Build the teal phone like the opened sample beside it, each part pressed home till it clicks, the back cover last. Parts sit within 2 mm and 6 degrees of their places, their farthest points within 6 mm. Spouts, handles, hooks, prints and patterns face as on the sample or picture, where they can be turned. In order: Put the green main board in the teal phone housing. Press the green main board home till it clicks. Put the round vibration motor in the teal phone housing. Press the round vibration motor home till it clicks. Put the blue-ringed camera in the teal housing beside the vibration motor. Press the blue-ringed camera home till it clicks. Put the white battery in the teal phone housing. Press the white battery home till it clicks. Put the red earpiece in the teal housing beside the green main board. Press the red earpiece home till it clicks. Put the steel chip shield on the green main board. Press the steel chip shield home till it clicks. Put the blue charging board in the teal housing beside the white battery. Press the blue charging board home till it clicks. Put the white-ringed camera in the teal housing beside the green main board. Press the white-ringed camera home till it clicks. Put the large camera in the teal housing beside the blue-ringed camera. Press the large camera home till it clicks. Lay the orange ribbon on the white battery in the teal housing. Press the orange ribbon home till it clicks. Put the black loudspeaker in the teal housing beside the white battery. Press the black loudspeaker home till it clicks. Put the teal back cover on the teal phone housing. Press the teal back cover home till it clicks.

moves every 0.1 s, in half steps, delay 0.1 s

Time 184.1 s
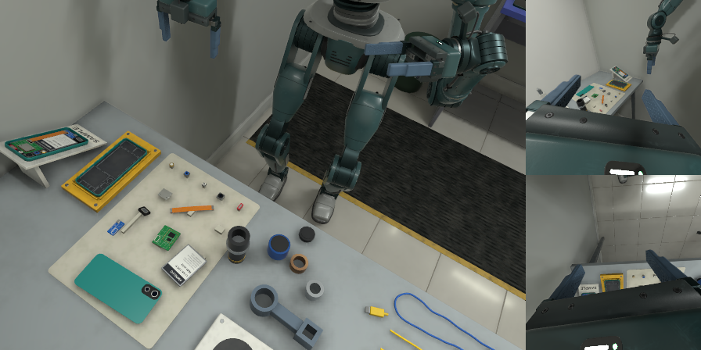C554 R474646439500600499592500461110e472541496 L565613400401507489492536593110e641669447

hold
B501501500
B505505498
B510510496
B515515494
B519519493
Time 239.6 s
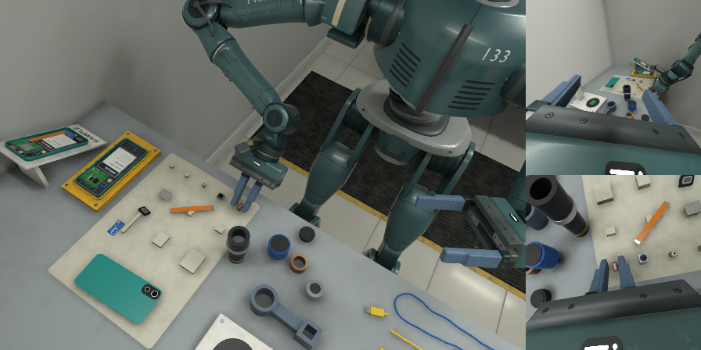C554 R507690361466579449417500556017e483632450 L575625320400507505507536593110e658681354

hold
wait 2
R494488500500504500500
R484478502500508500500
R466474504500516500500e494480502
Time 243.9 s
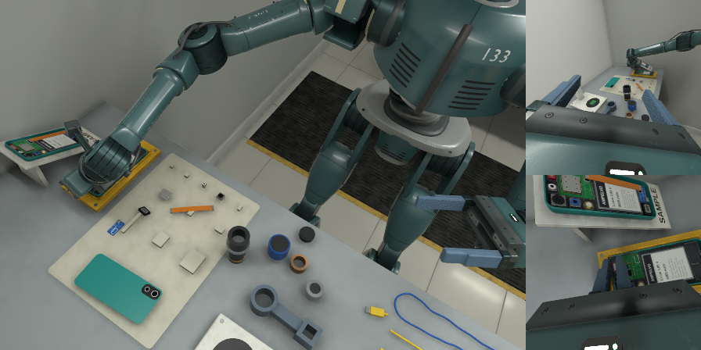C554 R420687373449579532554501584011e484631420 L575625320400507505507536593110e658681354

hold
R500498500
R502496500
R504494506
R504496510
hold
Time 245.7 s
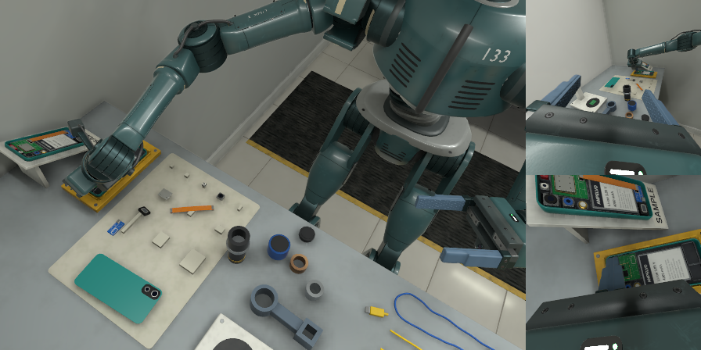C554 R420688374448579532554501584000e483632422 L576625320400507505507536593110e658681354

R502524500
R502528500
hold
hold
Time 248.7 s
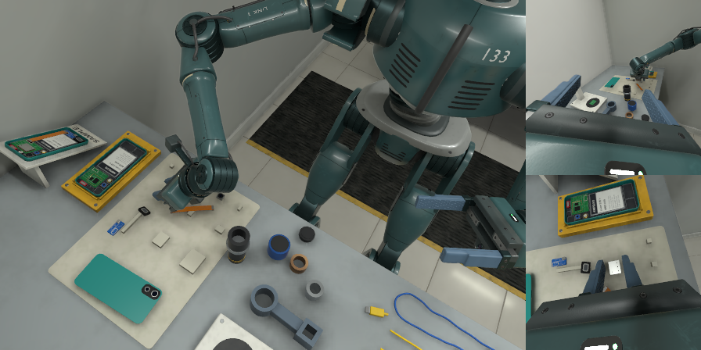C554 R464689369444576532550501586031e482629424 L575625320400507505507536593110e658681354

hold
hold
R498500498500500500486
hold
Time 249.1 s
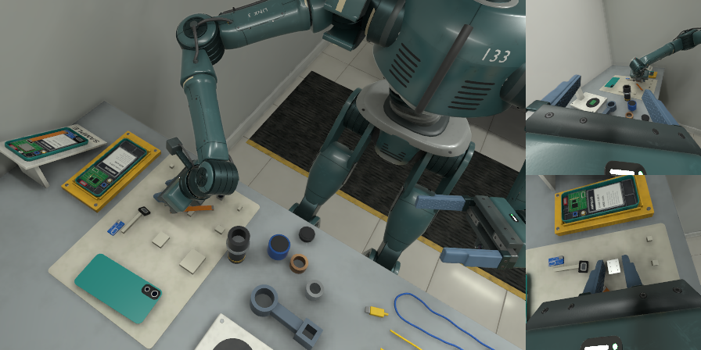C554 R464690369444576532550501586031e482629423 L576625320400507505507536593110e658681354

hold
hold
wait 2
R496488500
R488474502
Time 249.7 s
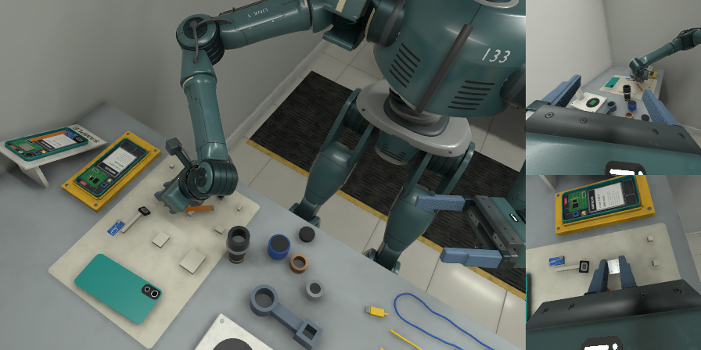C554 R464690369444576532550501586021e482629423 L575625320400507505507536593110e658681354

R466468506500502500500
R440470510
R416478512500504500500
R400484514
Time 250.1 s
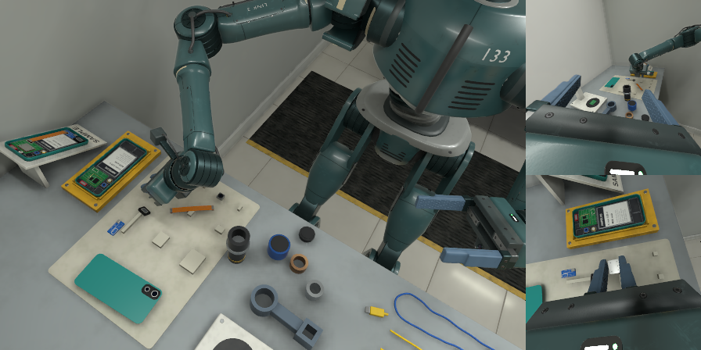C554 R455684370444576533551500586021e481626425 L576625320400507505507536593110e658681354

R394494516500502500500
R396500516500502500500
R410506514500504500500
R428512510
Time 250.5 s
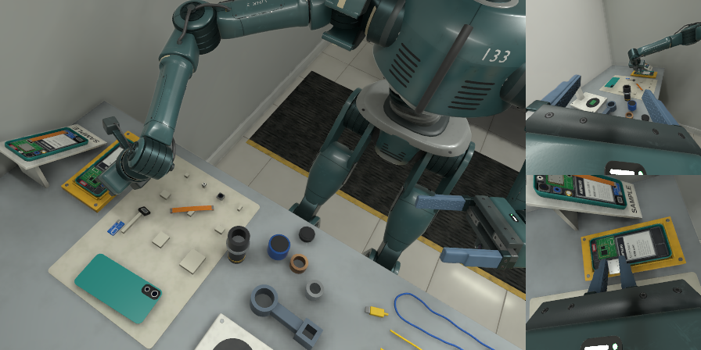C554 R434683374446577535554500584021e480624427 L575625320400507505507536593110e658681354

R452516508
R474518504
R490512500
R496504500
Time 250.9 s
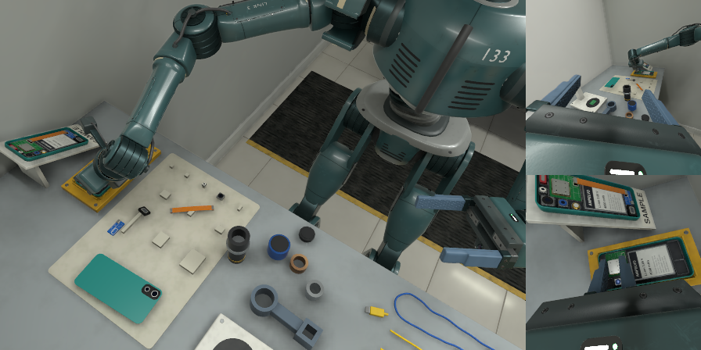C554 R425686375446576535554500584021e481625424 L575625320400507505507536593110e658681354

hold
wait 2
R500506500
R500512500
R500512500
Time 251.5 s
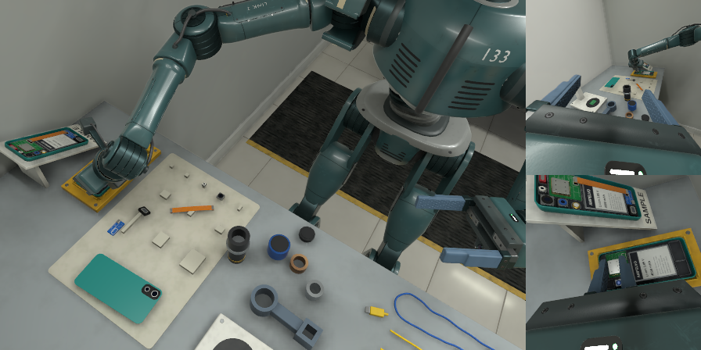C554 R425686375446576535554500584021e481625424 L576625320400507505507536593110e658681354

R500506500
hold
R500502500500500502510
R500502500500500500504
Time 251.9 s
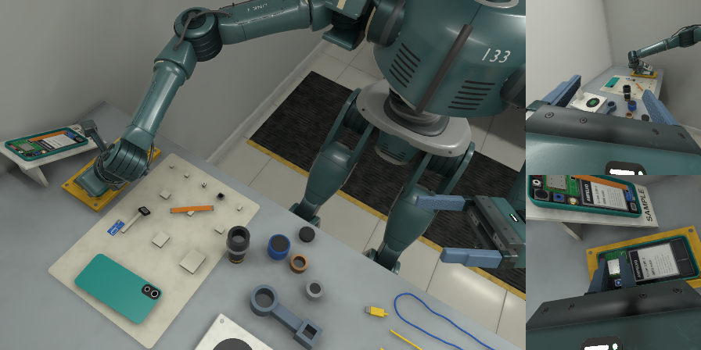C554 R425688375446576535554500584021e481626424 L576625320400507505507536593110e658681354

R500500500500500500500
R500492500
R500484500
hold
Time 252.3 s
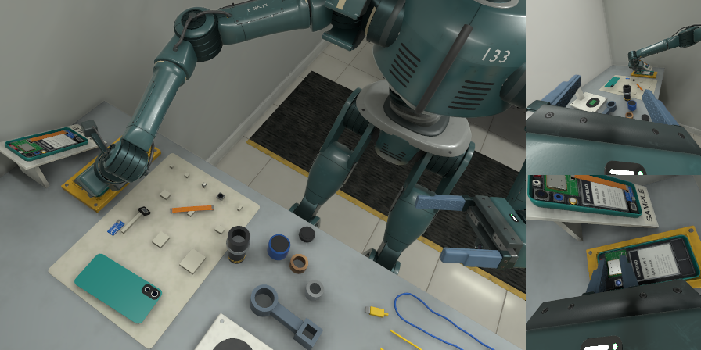C554 R425688375445576535554500584025e481626424 L575625320400507505507536593110e658681354

hold
R500500502
hold
hold
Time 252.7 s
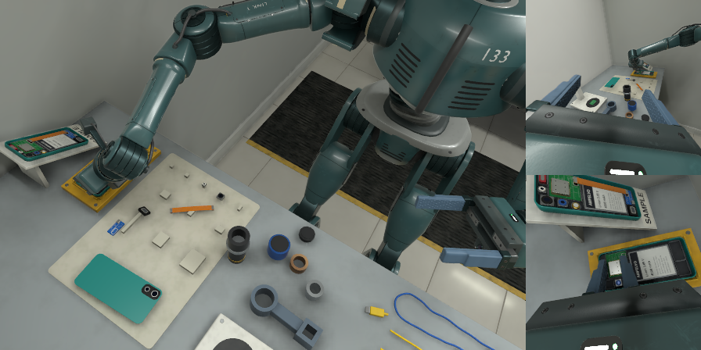C554 R425686376445576535554500584025e481625424 L575625320400507505507536593110e658681354

R500500500498500500476
hold
hold
R500500498
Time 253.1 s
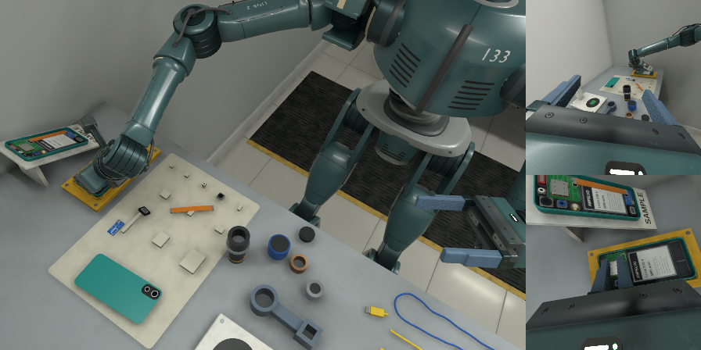C554 R425686376445576534554501584009e481625425 L575625320400507505507536593110e658681354

hold
hold
R500500500
R500508500
R500516502
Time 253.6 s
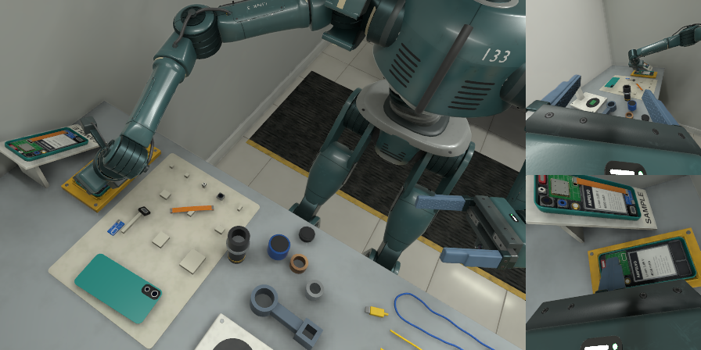C554 R425686376445577534554501584000e481625425 L575625320400507505507536593110e658681354

R500520502502500500500
R500520502
R500526502
R500530502
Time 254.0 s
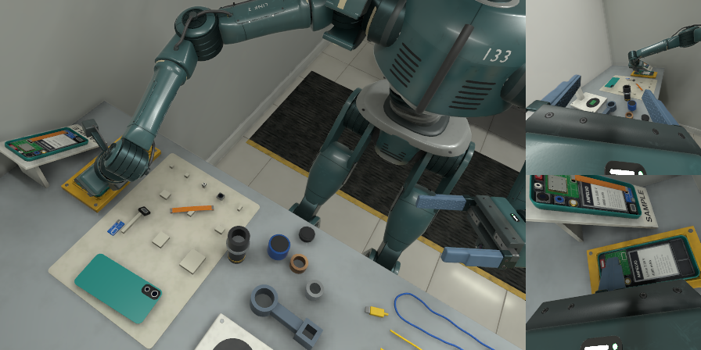C554 R425688376445576535554501584000e481626424 L576625320400506505507536593110e658681354

hold
R500530504
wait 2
R500540504
R500546504
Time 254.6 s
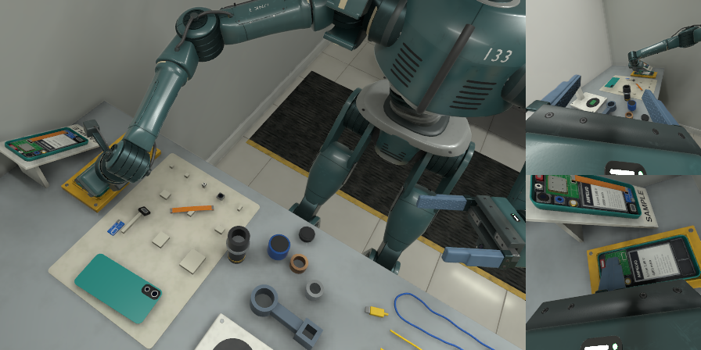C554 R425688376444575535555502584000e481626424 L576625320400506505507536593110e658681354

R500548504
hold
R500546504
hold
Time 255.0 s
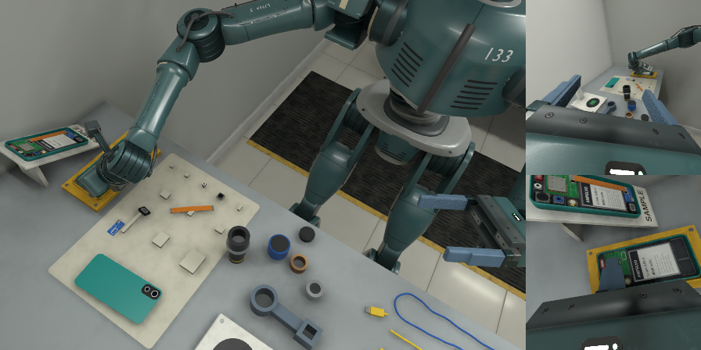C554 R425688376443574535555502584000e482627423 L577625320400506505507536593110e658681354

R500542504
R500524502
R498506500
R498492500
R500482498498498498500
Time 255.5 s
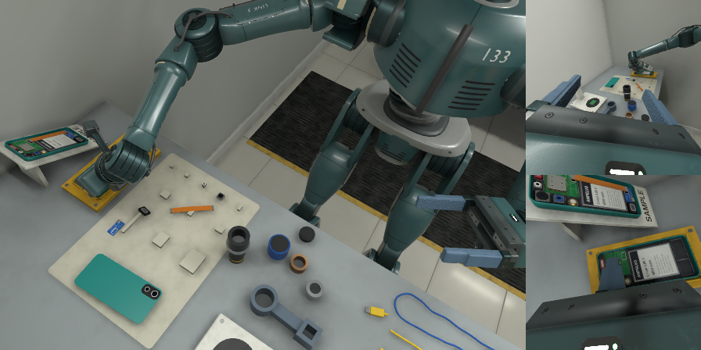C554 R425688376445576535554500584000e481626424 L576625320400507505507536593110e658681354

R504478494498492500500
R506482488500484500527
R506488482500476500500
R510490478500468500500e494486524
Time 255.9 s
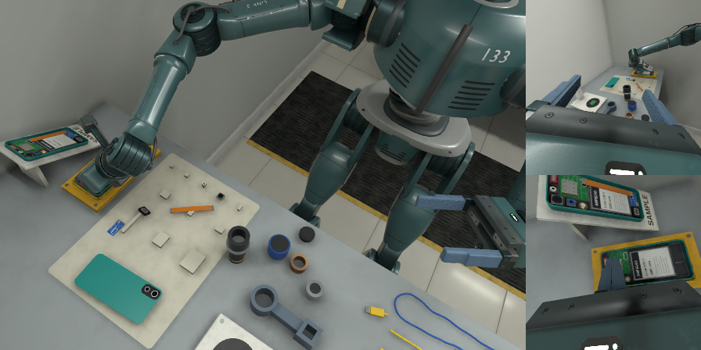C554 R425684374442576531548501588004e481625426 L576625320400507505507536593110e658681353

R512492476500464502500e494484528
R512496474500462502500
R512498472500462500500
R512498472500462500500
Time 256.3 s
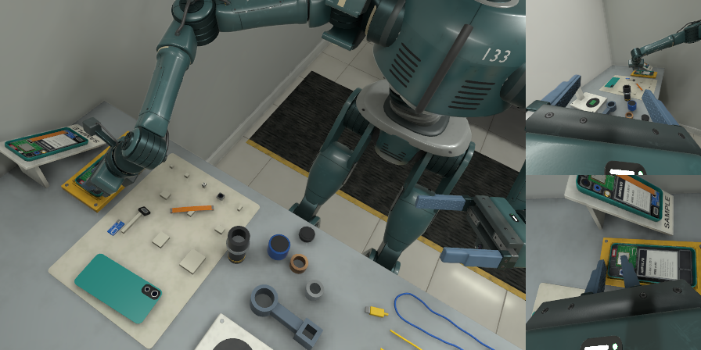C554 R428682369436575515523501597027e479622431 L576625320400507505507536593110e658681354

R514498472500460502500
R514498474500462502500
R514500472500462500500
R514500472500462500500
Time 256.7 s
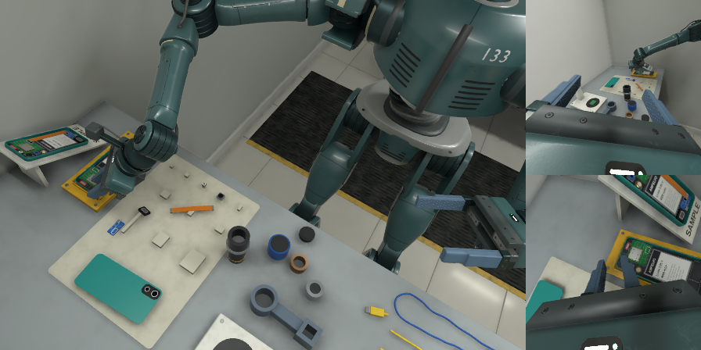C554 R430682363433574496496501600027e479621436 L576625320400507505507536593110e658681354

R514502472500460502500
R514502474500460502500
R514502474500460500500
R514502472500462500500
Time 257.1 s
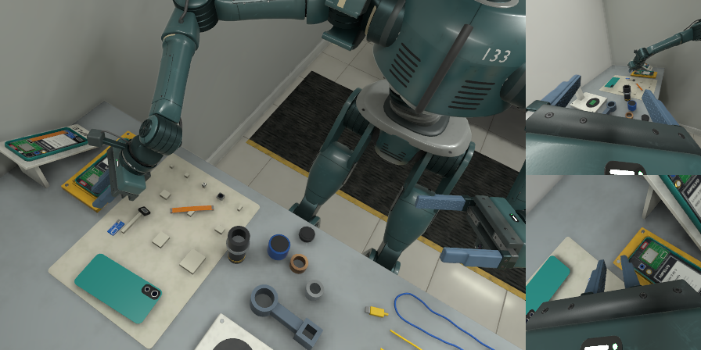C554 R433682357436574478468500595027e479620440 L575625320400507505507536593110e658681354

R514504472498462500500
R516504472498462500500
R516504474498460502500
R514504474500462502500e498488504
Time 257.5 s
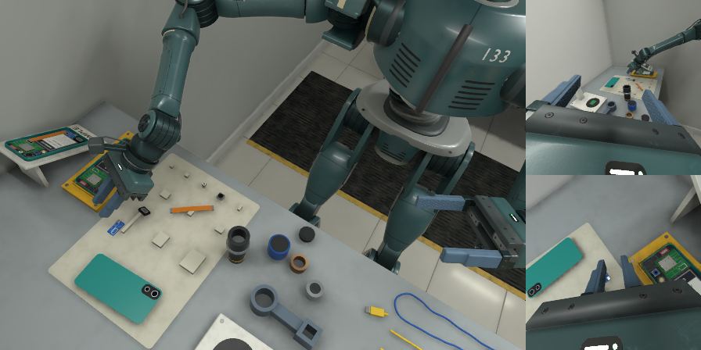C554 R436682351444573461443501582027e479620443 L575625320400507505507536593110e658681354

R516508474500462500500e498490500
R514508474498462500500
R512512480498468500500
R510512482500474500500
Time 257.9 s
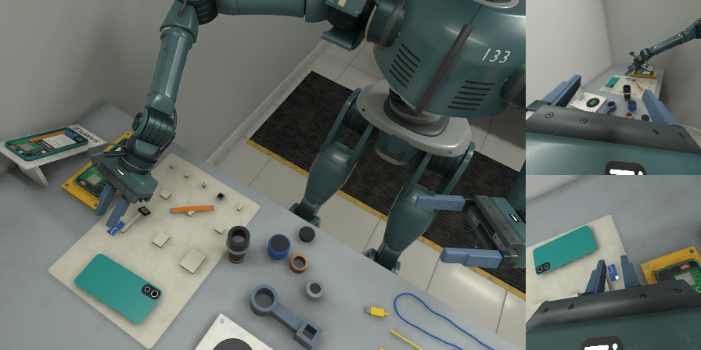C554 R439684346456572447423500564027e479618444 L576625320400507505507536593110e658681354

R508512486500480500500
R506512492500488500500
R502508498
R502504498500498500500
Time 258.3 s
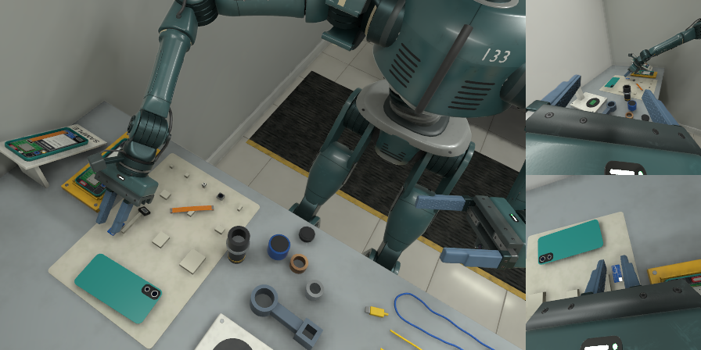C554 R441686344463573442416500554027e479619443 L575625320400507505507536593110e658681354

hold
hold
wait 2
R498514500
R498528502500498500500
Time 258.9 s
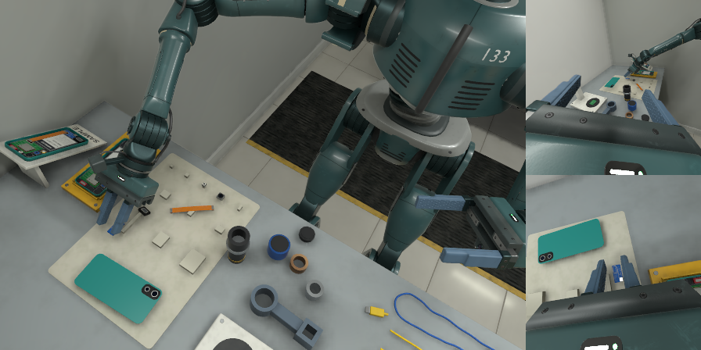C554 R441687343463572442415500553027e479619443 L576625320400507505507536593110e658681354

R498528502
R498516500
R500508500
hold
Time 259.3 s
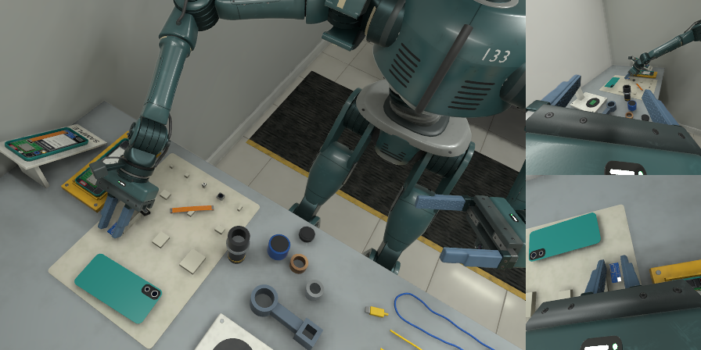C554 R440691344464572441415500553027e479621442 L576625320400507505507536593110e658681354

hold
R500502500500500500486
hold
hold
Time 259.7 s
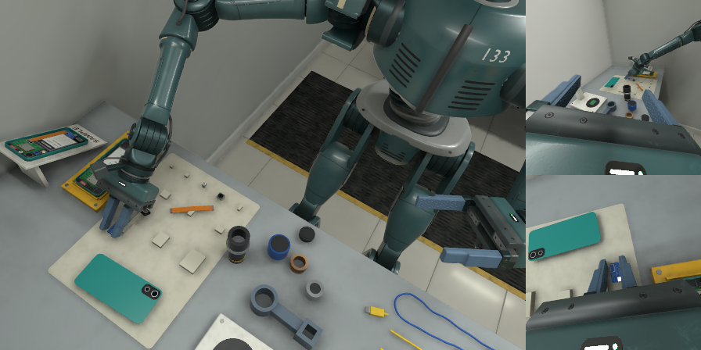C554 R441692344464572441415500553018e479621442 L576625320400507505507536593110e658681354

hold
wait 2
R500486500
R500472502500502500500
R498466512500512500500
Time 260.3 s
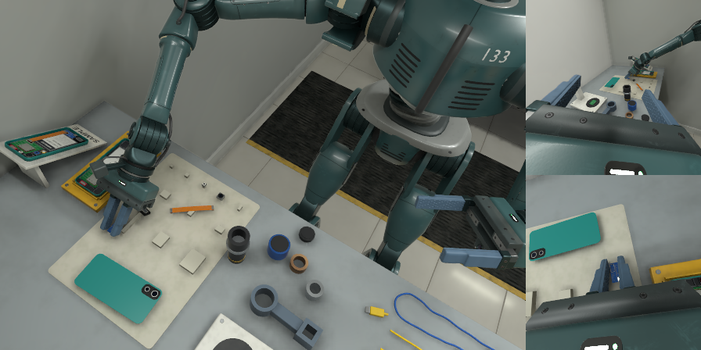C554 R441690344464572441415500553017e479621442 L575625320400507505507536593110e658681354

R498472526500522500500
R496478538500530500500
R494484546500536500500
R494490546500538500500
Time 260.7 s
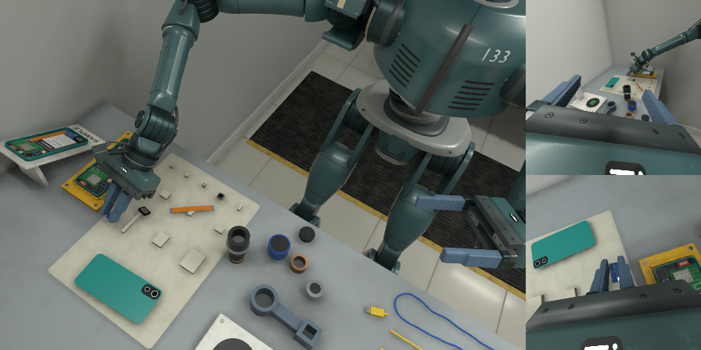C554 R440684350454572448425500566017e479619447 L575625320400507505507536593110e658681354

R494490548500538500500
R496492548500538500500
R494494550500538500500
R496496548500538500500
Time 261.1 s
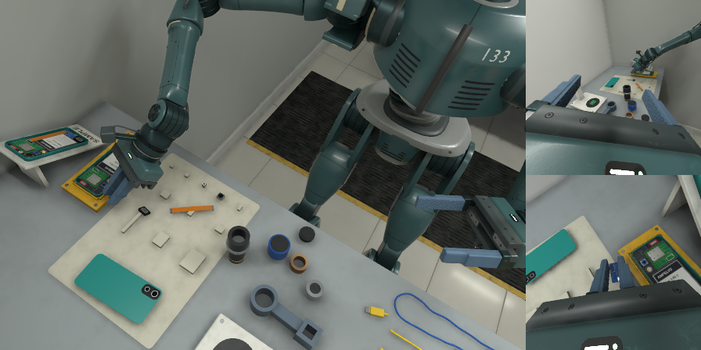C554 R439682360442572462446501584017e480619451 L576625320400507505507536593110e658681354

R496498548500538500500e500496502
R496498548500538500500e500496502
R494498548500538500500e500498502
R496498550502538500500e500502498
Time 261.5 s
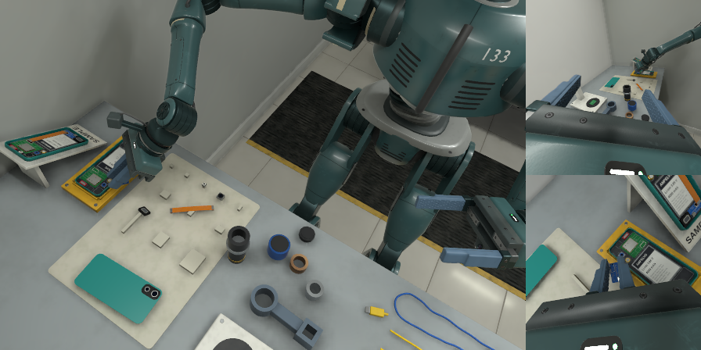C554 R438682370434572479471501596017e480618452 L576625320400507505507536593110e658681354

R496498548502538500500e500502498
R496500548500538500500e500500498
R496502550500538500500
R496502550500538500500
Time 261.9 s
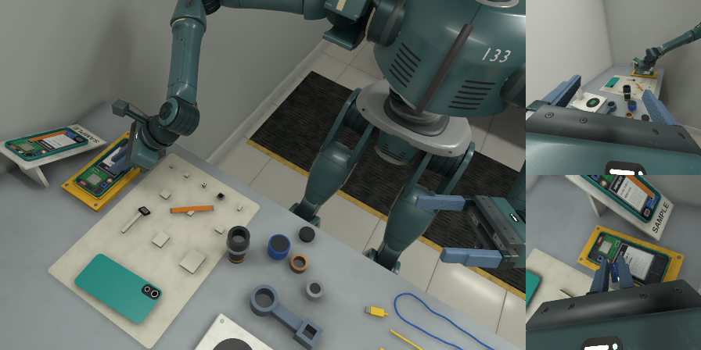C554 R437682380431572498498501600017e480618453 L576625320400507505507536593110e658681354

R496502550500540500500
R498504548500538500500
R498504546500538500500
R498506546502538500500
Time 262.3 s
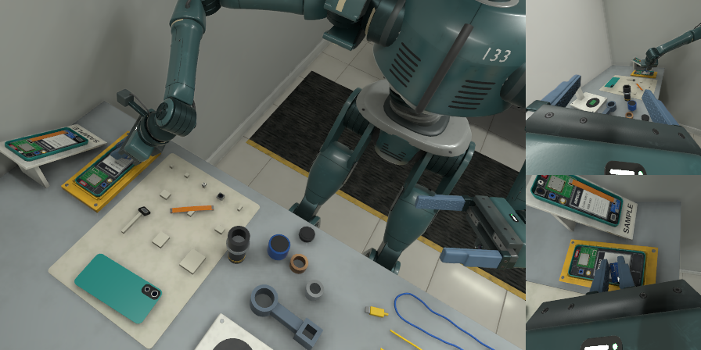C554 R437682390433573516525501597017e480619453 L575625320400507505507536593110e658681354

R498508546502536500500
R498510540500530500500
R498510534500526500500
R498510524500518500500
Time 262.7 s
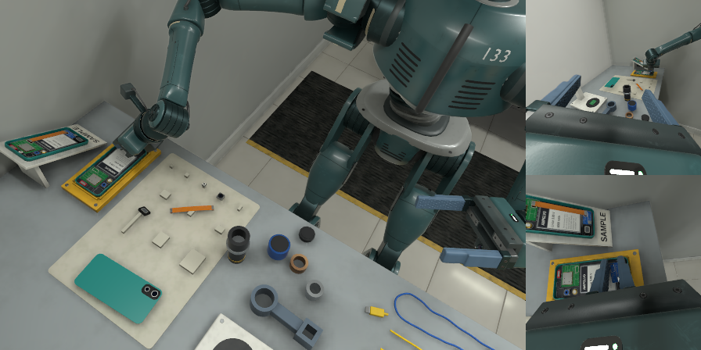C554 R436684399439573532548501588017e480620452 L575625320400507505507536593110e658681354

R498510514500512500500
R500506506
hold
hold
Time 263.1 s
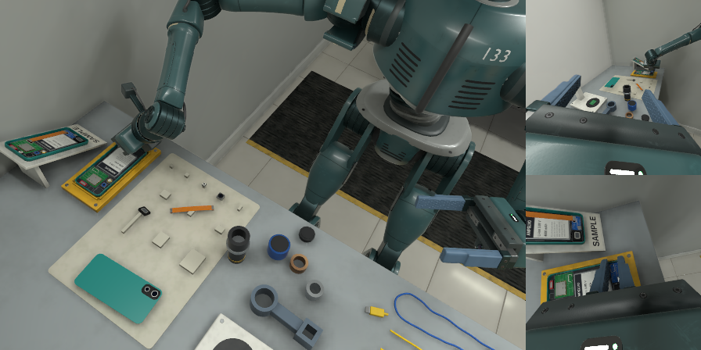C554 R436686402442573537555501584017e480620452 L575625320400507505507536593110e658681354

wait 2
R500504500
R500508500
hold
R500504500
hold
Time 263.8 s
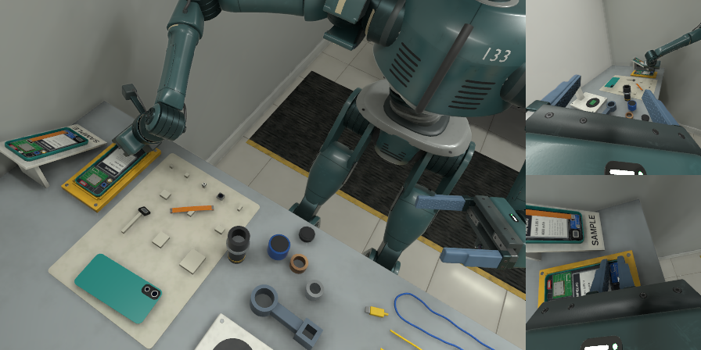C554 R436687402442573537554501584017e480621451 L575625320400507505507536593110e658681354

R500502500500500500510
R500500500500500500504
hold
R500496500
